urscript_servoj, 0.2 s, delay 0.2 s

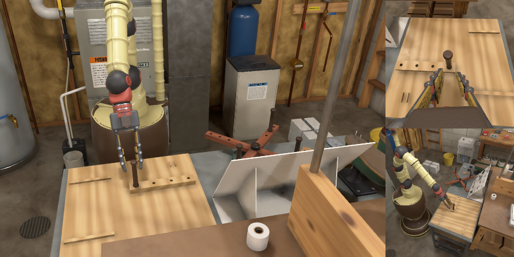R joints 24 -12 35 111 24 16 -33, 543 -191 83, 51 -11 -85, -21 -98 0, 36. Torso joints 42. Base. Camera 1447 -495 793, -73 44 -52, 51 86 1
servoj([0.4132, -0.2149, 0.6167, 1.9453, 0.4128, 0.2732, -0.5743])
rq_move(186)
set_torso([0.042])
set_base([0.000, 0.000, 0.0000])

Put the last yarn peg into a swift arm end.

servoj([0.4086, -0.2059, 0.6156, 1.9397, 0.4089, 0.2697, -0.5664])
set_base([0.000, 0.000, 0.0001])
